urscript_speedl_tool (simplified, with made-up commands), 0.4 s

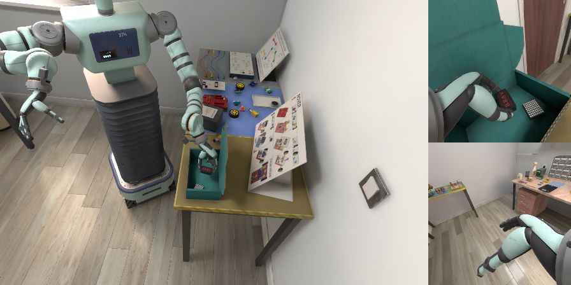R -472 560 519, 55 68 -49, -79 24 -57, 81, tips 13 -10 103, 18 89 104, 3 90 105. L 42 807 576, -12 88 -45, -97 0 26, 27, tips 12 -12 105, 12 -66 105, 5 -37 53. Base. Camera 1691, 7 74 67, 100 -9 0

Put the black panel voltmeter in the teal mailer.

right: speedl(in_tool([0.000, 0.000, 0.000, 0.00, 0.00, 0.00]), a=5)
right: rq_move(0)
right: set_thumb([0.000, 0.000, 0.000])
right: set_index([0.000, 0.000, 0.000])
right: set_middle([0.000, 0.000, 0.000])
left: speedl(in_tool([-0.024, -0.007, 0.098, -0.01, 0.02, 0.02]), a=5)
left: rq_move(217)
left: set_thumb([0.000, 0.000, 0.000])
left: set_index([0.000, 0.000, 0.000])
left: set_middle([0.000, 0.000, 0.000])
set_base([0.000, 0.000, 0.000])
